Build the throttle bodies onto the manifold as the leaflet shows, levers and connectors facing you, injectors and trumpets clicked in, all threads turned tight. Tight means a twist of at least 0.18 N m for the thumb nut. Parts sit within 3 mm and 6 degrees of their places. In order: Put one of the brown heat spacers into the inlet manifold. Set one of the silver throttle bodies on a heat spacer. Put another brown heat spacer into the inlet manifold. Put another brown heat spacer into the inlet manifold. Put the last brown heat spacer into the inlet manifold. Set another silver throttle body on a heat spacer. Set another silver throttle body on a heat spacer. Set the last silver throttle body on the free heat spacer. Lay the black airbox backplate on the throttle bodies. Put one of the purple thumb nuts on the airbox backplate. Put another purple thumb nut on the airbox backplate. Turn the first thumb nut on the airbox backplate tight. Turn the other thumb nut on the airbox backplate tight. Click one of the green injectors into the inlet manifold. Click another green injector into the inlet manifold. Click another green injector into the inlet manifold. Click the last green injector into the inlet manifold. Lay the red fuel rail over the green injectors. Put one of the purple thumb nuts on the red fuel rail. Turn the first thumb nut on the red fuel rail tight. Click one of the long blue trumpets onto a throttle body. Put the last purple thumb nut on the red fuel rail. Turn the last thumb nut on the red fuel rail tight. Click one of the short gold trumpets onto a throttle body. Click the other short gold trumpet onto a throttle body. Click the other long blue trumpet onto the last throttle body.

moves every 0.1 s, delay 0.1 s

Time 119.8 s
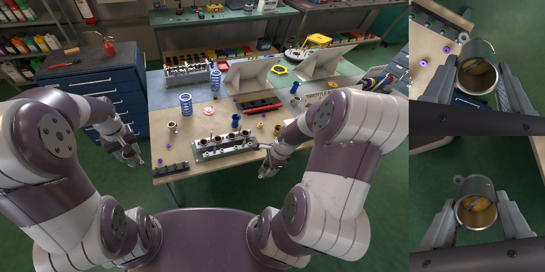C552 R566663326500600500509500600050e552549288 L427635325500600500416499445050e444540271 E500552

B501493500
B504485500
B508472500
B509464501
B508468500
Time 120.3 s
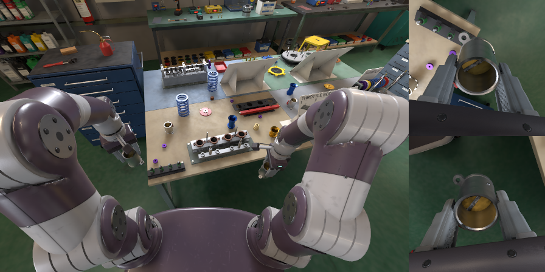C552 R568663326501600500509500600050e556549289 L428636326500600500416500445050e447540271 E500552

B505481500
B506492500
B514494500
B527490500
B540485500
